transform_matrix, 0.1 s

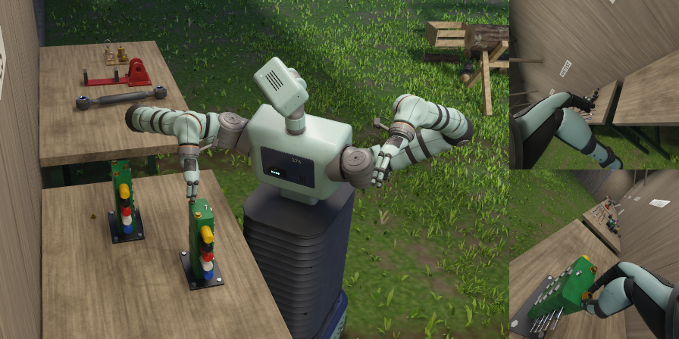R 515 -130 234, 1 -1 -100, 85 52 0, 6, tips 13 27 104, 13 53 106, 6 38 58. L 421 363 400, 33 0 -94, -94 0 -33, 81, tips 13 11 103, 20 -88 105, 5 -90 105. Base. Camera 1702 627 1157, -78 -37 -51, -45 89 4
right matrix: -0.522 0.853 0.009 0.515 0.853 0.523 -0.007 -0.130 -0.010 0.004 -1.000 0.234; gripper: 0.006; thumb: 0.013 0.027 0.104; index: 0.013 0.053 0.106; middle: 0.006 0.038 0.058
left matrix: -0.001 -0.944 0.329 0.421 -1.000 0.003 0.004 0.363 -0.005 -0.329 -0.944 0.400; gripper: 0.081; thumb: 0.013 0.011 0.103; index: 0.020 -0.088 0.105; middle: 0.005 -0.090 0.105
base: 0.000 0.000 0.000

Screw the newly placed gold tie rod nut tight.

right matrix: -0.522 0.853 0.009 0.515 0.853 0.522 -0.007 -0.130 -0.010 0.004 -1.000 0.234; gripper: 0.007; thumb: 0.006 0.027 0.104; index: 0.019 0.053 0.106; middle: 0.006 0.038 0.057
left matrix: -0.002 -0.944 0.329 0.421 -1.000 0.003 0.005 0.363 -0.006 -0.329 -0.944 0.400; index: 0.020 -0.089 0.104
